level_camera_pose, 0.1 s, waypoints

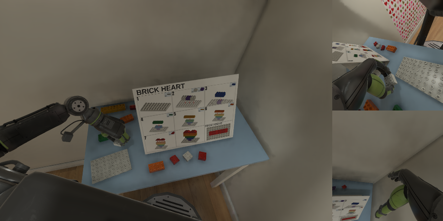R 249 102 442, 0 100 -1, 25 1 97, 96, tips 15 -12 123, 21 106 124, 4 106 125, -13 107 122, -28 104 102. L -203 587 274, 0 100 1, -97 -1 23, 27, tips 15 -25 124, 23 -67 125, 6 -67 125, -10 -40 60, -21 -39 55. Base. Camera 652, 0 80 60, 100 0 0
R562526361500600499525501597096t500500500i500500500m500500500r500500500l500500500 L449647318500600501403499523027t500500500i500500500m500500500r500500500l500500500 B500500500

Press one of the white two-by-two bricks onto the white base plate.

R562526360500600500525500597096 L449644308500600501431500572013t501488497i499507498m500506498r500499497l500499498
